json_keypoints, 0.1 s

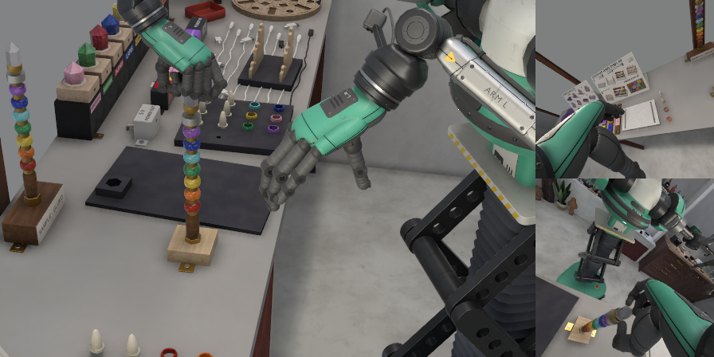R 526 -124 1100, 0 0 -100, -84 55 0, 17, tips 17 24 106, 17 69 108, 6 44 74, -10 40 66, -22 39 59. L 432 249 1174, 0 0 -100, -100 0 0, 96, tips 15 12 123, 21 -106 124, 4 -106 125, -13 -107 122, -28 -104 102. Base. Camera 712 1075 1751, -21 -81 -55, -97 23 4
{"right": {"points": [525.4, -124.5, 1220.1, 540.9, -134.2, 1100.1, 510.1, -114.0, 1100.1], "thumb": [17.1, 24.4, 106.4], "index": [17.4, 68.7, 107.6], "middle": [5.9, 43.7, 74.3], "ring": [-9.7, 40.1, 65.9], "little": [-21.5, 38.8, 59.3]}, "left": {"points": [432.2, 249.3, 1294.4, 374.0, 249.4, 1174.5, 490.0, 249.4, 1174.3], "thumb": [15.1, 12.0, 123.1], "index": [21.1, -105.7, 124.2], "middle": [4.0, -106.3, 125.3], "ring": [-12.5, -106.8, 121.6], "little": [-28.1, -104.4, 102.2]}, "base": [0.0, 0.0, 0.000]}

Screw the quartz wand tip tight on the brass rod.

{"right": {"points": [526.4, -123.7, 1218.7, 538.6, -131.9, 1098.7, 514.5, -114.8, 1098.8], "thumb": [17.1, 29.3, 106.4], "index": [17.4, 63.7, 107.6], "middle": [5.7, 43.8, 74.6], "ring": [-9.8, 40.2, 65.5], "little": [-21.3, 38.7, 59.2]}, "left": {"points": [432.4, 250.0, 1294.1, 374.1, 250.0, 1174.2, 490.1, 250.1, 1174.0]}, "base": [-0.1, -0.1, 0.000]}
